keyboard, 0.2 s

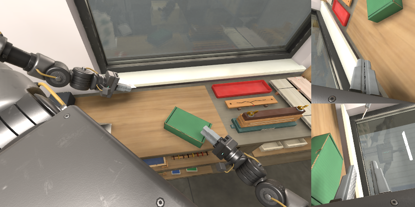R 214 564 294, -62 0 79, 0 -100 0, 26. L -133 504 491, 76 58 31, -50 81 -29, 0. Base. Head 38 52. Camera 744, 0 78 62, 100 0 0

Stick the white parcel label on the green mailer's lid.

L> d49 r11 s22 i1 e11 l2
